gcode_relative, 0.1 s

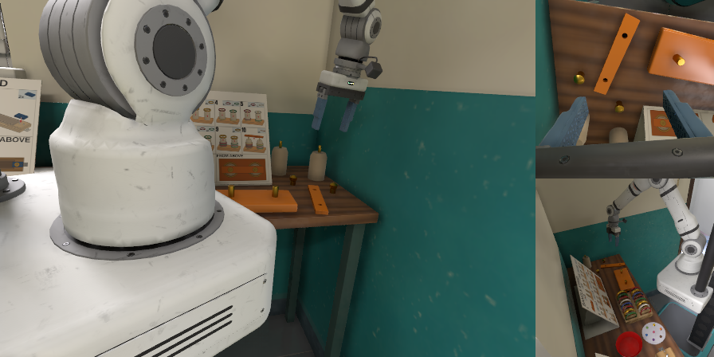R 564 146 212, -3 16 -99, -97 23 7, 80. Base. Camera -33 -291 302, 64 70 -32, 75 -66 7

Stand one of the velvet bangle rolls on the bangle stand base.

G91 G1 X9.2 Y20.1 Z-5.7 A0.3 B-0.5 C3.9 S80.0
